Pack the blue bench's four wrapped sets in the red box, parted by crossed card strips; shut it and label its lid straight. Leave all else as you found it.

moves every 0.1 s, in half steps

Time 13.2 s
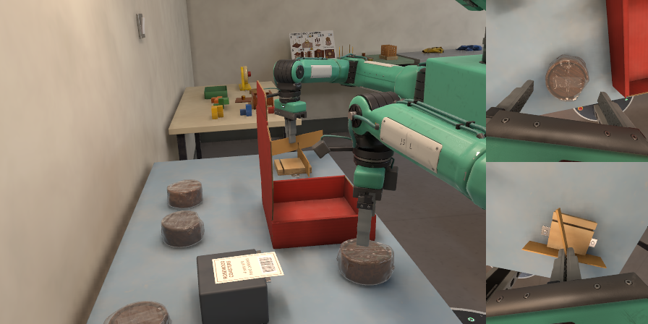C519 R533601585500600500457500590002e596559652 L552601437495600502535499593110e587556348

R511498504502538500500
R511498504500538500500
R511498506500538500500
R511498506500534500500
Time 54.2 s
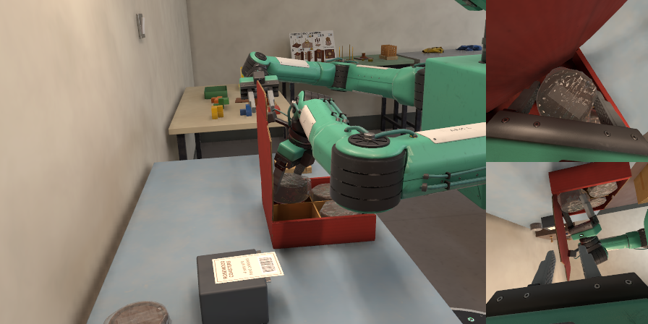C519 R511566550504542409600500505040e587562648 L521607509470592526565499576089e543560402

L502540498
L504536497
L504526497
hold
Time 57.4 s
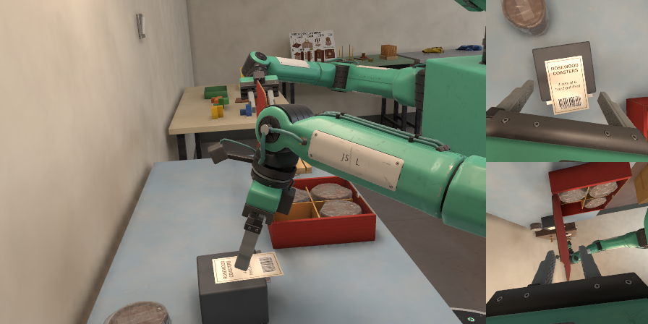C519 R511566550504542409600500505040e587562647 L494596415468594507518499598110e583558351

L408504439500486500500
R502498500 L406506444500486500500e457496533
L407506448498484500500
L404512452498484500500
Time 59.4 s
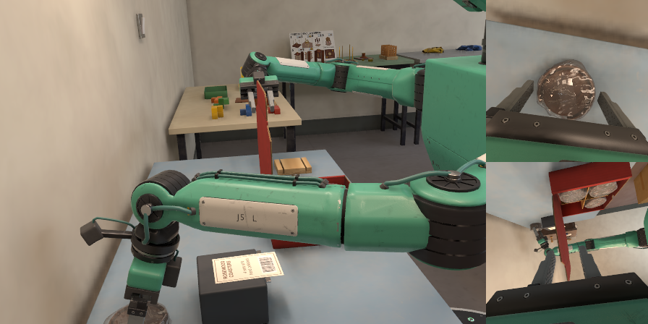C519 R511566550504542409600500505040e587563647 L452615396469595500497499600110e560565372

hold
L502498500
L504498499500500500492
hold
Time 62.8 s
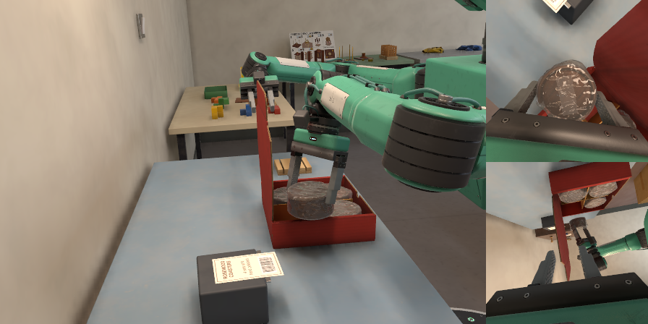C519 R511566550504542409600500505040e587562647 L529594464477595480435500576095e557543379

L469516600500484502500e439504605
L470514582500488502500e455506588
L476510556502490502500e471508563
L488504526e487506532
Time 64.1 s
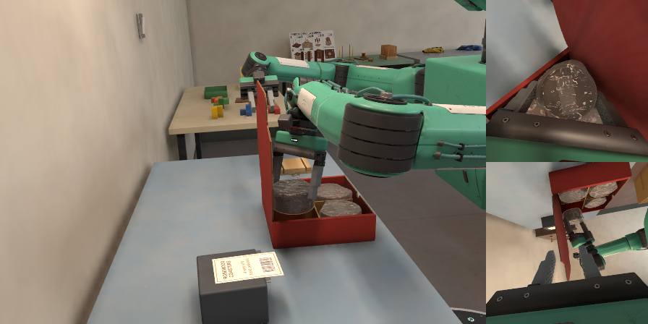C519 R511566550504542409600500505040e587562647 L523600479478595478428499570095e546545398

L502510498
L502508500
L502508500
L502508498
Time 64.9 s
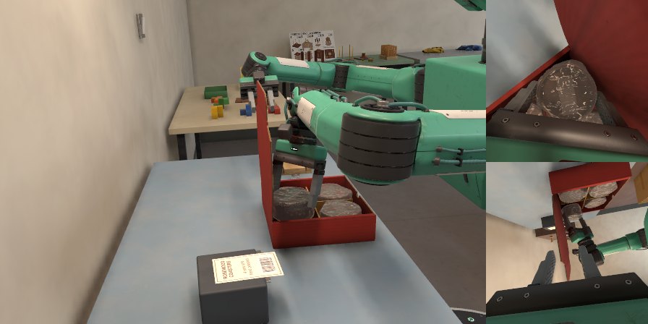C519 R511566550504542409600500505040e587562647 L523605479478595478428499570095e546548398

hold
L502500498
hold
hold
L502508498
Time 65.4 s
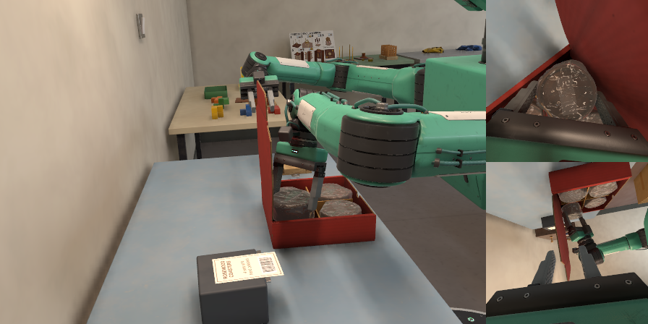C519 R511566550504542409600500505040e587562647 L523606479478595478428499570095e546549398

L502518498
L502532500
L502540500
L502538498e497518505
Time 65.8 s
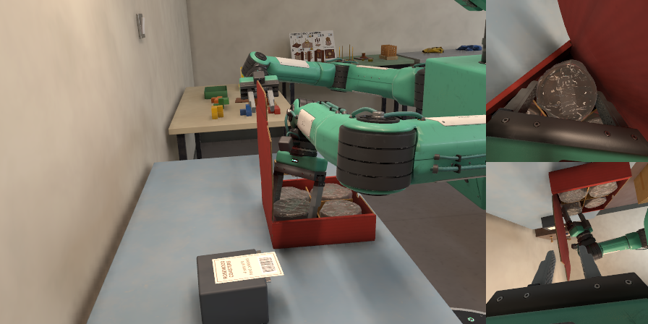C519 R511566550504542409600500505040e587562647 L523612479478595478428499570095e545553398

L502524498
L504512499500500500500
L504504499500500500510
L504502499500500500507
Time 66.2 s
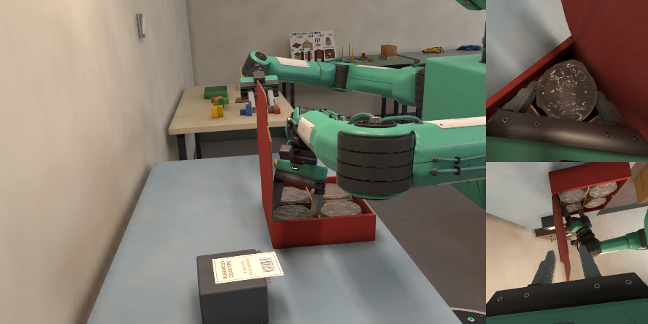C519 R511566550504542409600500505040e587562647 L523616479478595478428499570098e545554398

hold
L502498498
hold
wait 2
R502494498 L502494498
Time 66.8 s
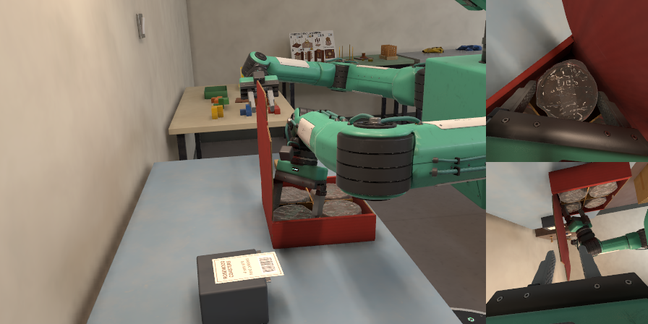C519 R511566550504542409600500505040e587562647 L523616479478595478428499570102e545554398

R502482498e496484499 L502482498e500484502
R502466498e496470499 L502466498e498470502
R504452497e496458499 L502452500e498458502
R504444497e495452497 L502446500e498454502
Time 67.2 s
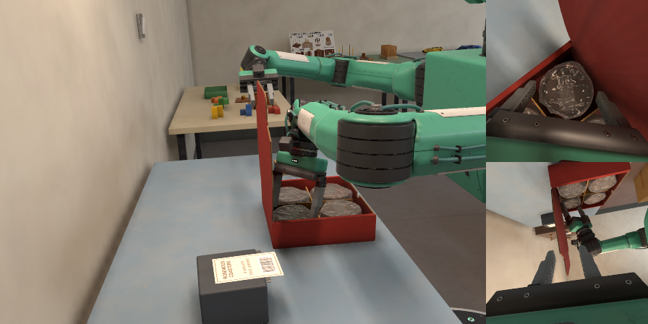C519 R511560550504542409600500505040e587557647 L523610479478595478428499570102e545548398

R502444498e496452499 L502446500e498452502
R502450498e496454499 L502452498e498454502
R504454497e498456498 L502454498e498456502
R504452499e498454498 L502452498e498456502
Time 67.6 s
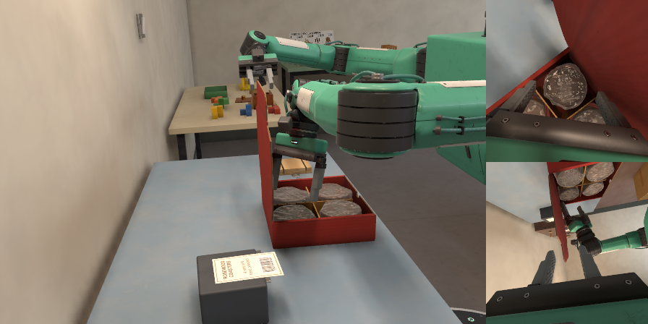C519 R511549550504542409600500505040e587546647 L523599479478595478428499570102e545538398

R502452500e496454499 L502452498e498456502
R502460498e496456499 L502460498e498460502
R502474498e498466498 L502474498e498470502
R502488498
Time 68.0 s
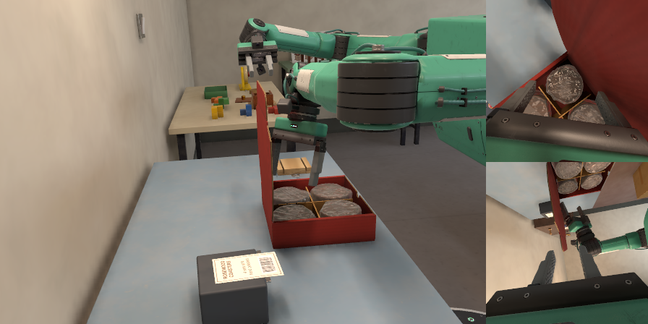C519 R511542550504542409600500505040e587537647 L523591479478595478428499570102e545529398

hold
R502498498
hold
hold
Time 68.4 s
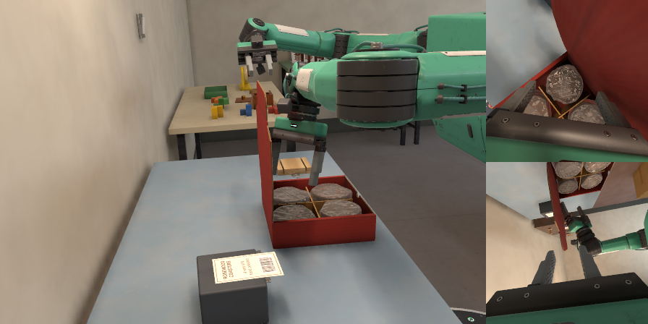C519 R511541550504542409600500505040e587537648 L523591479478595478428499570102e545529398

R500496476 L501494494500508502500
R497496452 L500492488501516506492
R494498420 L499490478502526510500
R491498400 L498488472500532512492
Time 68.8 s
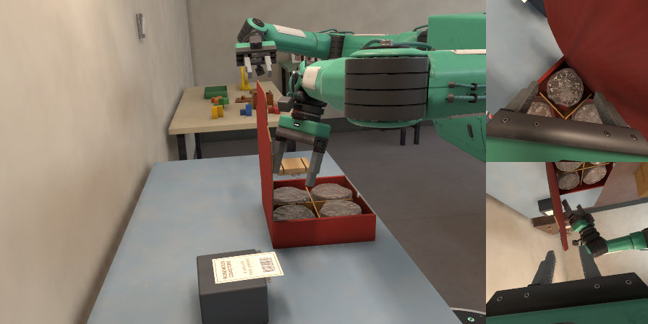C519 R509541538504542409600500505040e582537644 L522590476470594482439496579087e547528394

R491500392500500502500 L497486470500536512500
R492504396 L500486472502538514492
R496514410 L500486474502538514500
R502522423500502500492e459494468 L500486474502536514493
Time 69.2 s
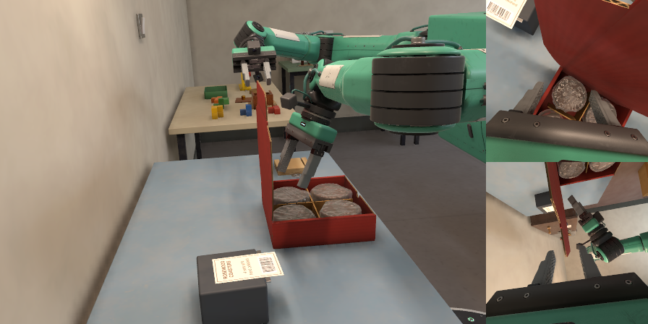C519 R507544518504542409600501505040e569537635 L521587471458590493463490592072e552527383

R504520445e472494476 L498484474500536512500
R506514461501500504492e481498483 L498484474500536512493e540494443
R507508479500500512500e493502493 L498484476502536514500e544498443
R509504491497500523492 L498484476502536514493e547502440
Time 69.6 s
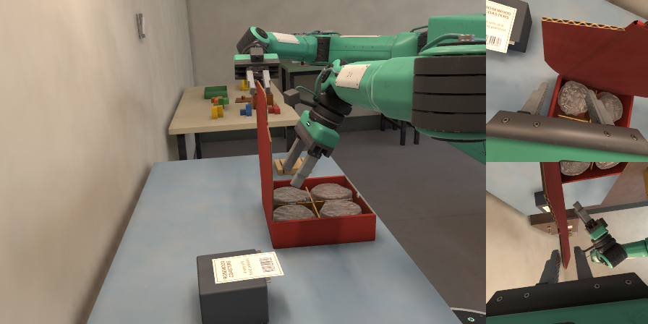C519 R508547511501542409600507505017e565536632 L520584465449586506490487599058e561526372

R512502498499500533500 L498484474502536514500e550502446
R512500498500500536493 L498486476500536512493e550508446
R512500500498500539500 L498484476500538514500e555510447
R512502500498500539500 L498486476502538514494e557510451
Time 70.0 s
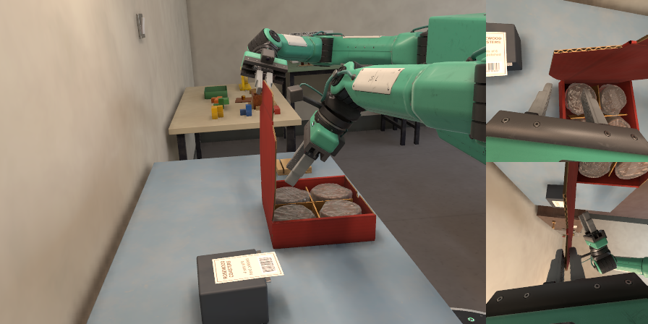C519 R510547510490540409594533504010e569538635 L520581460444580521519487597044e572527360

R512502500498500537500 L498484476502536514500e559510450
R510504500498500537500 L501484478502536512496e556508459
R510506500498500537500 L498484476502536512500e557504463
R510508500498500539505 L496484476502536514500
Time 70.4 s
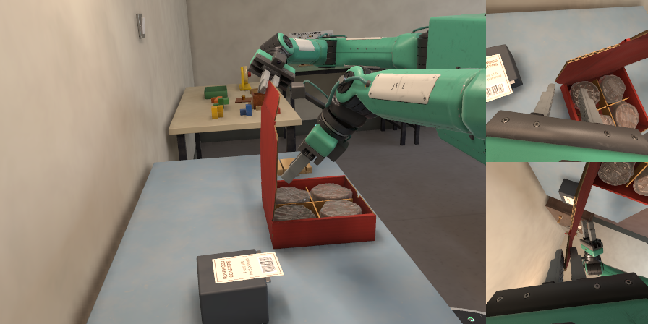C519 R512548510480534408582557504012e573540639 L519578455445575537545489589040e585528350

R510512500500500538500 L497484478502538514500
R508512499500500538500 L497484478500538514500
R508514499498502539497 L496484476500536514500
R508518499498502537500 L497484478502536512500
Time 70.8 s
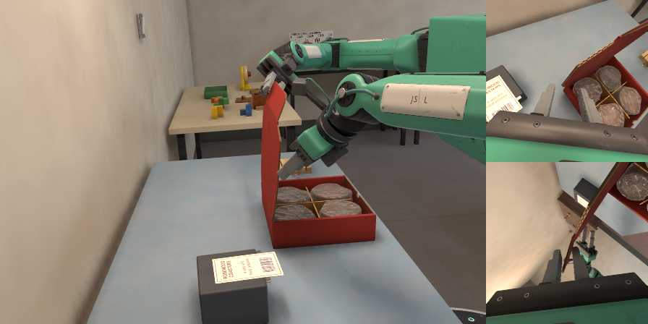C519 R514549511471526408563578502018e577543641 L518575450449569552567494574040e596530344

R506520499500500536500 L499484478502538512500
R504520499500500538500e511518506 L499486478502536514500
R504518499500500538503e511518506 L499488482500528510500
R504518499498502539500 L500490490499518506500
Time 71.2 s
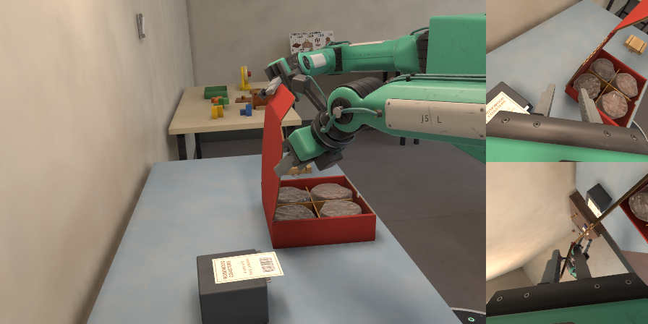C519 R515552511465516408538592502023e580546643 L518572446457565563583499556040e602531341

R502518500498502537500 L501496496501510504500
R500518500500500536500 L502500500500504502500
R500516498500500538500 L500500500
R498516498498500539500
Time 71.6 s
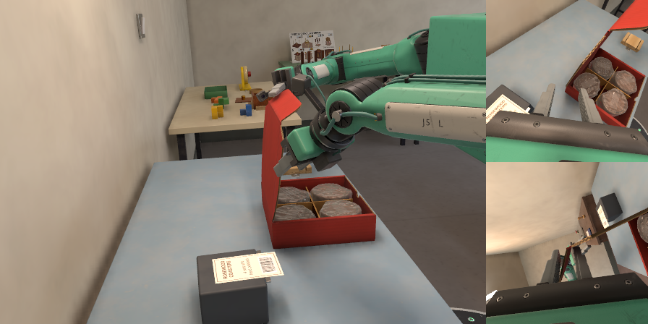C519 R516554511462505408512599501023e582555643 L517572446458564565584500554040e603532341

R498516498498500539500
R498516498498500539500
R497514496498500537500 L502498500
R497514496498500537500
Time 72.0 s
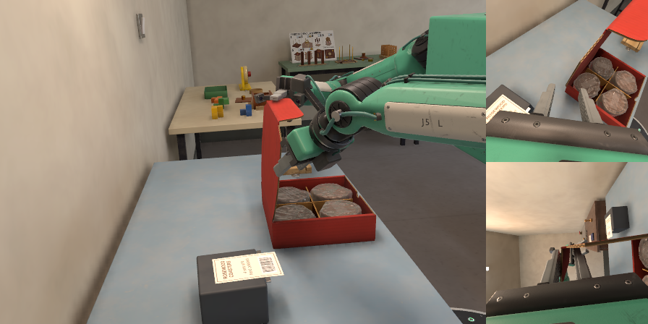C519 R515556511463493407485599499022e586575638 L517572446458564564584500554040e603532341

R495512497498500539500
R494512499498500539500
R494512499498500539500
R494512501498502537500
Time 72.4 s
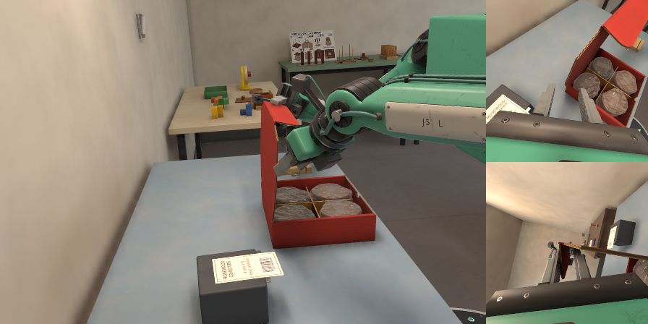C519 R514558510466482407458591498021e592597627 L518572446458564564584500554040e603532341

R494510501498502529500
R496508501499502518500
hold
R500506502498500502500
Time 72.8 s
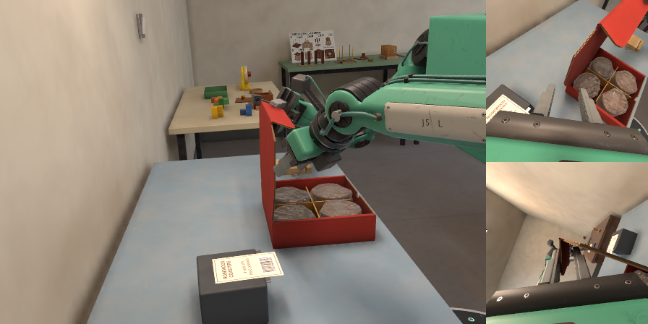C519 R514559510468478408448585498021e595606620 L517572446458564564584500554040e603532341

hold
hold
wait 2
L503498504
hold
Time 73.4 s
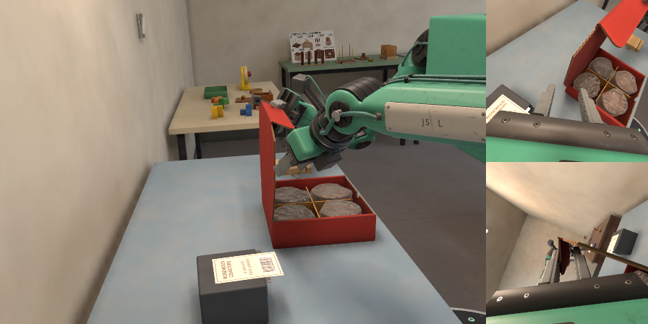C519 R514559510468477408448585497021e595607619 L518572446458564564584500554040e603532341

L501498504
hold
hold
hold
R500500500501498492500
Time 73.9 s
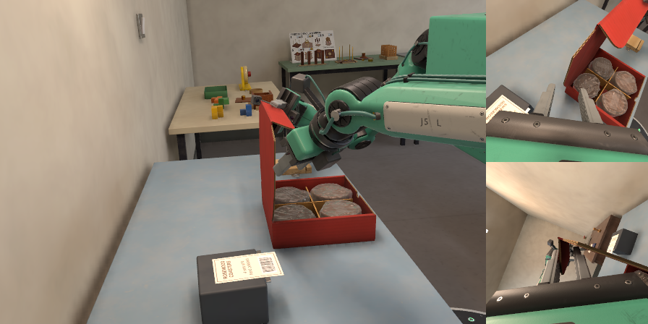C519 R514559510468477408448585497021e595607619 L517572446458564564584500554040e602531341

R502498502501498484510
R506496501502500473500e479438550
R508492501503500465524
R507490503502500461500
